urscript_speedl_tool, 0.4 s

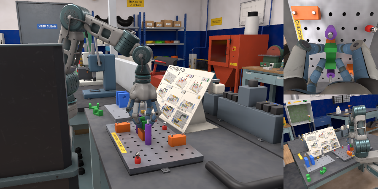R 3 307 882, 0 100 0, 89 1 -45, 39, tips 0 -29 156, 29 0 156, 0 29 156, -29 0 156. Base. Camera 401, 0 22 98, 100 1 0

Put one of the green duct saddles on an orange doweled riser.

speedl(in_tool([0.001, -0.003, 0.016, 0.01, 0.02, -0.02]), a=5)
rq_move(216)
set_thumb([0.000, 0.000, 0.000])
set_index([0.000, 0.000, 0.000])
set_middle([0.000, 0.000, 0.000])
set_ring([0.000, 0.000, 0.000])
set_base([0.000, 0.000, 0.000])
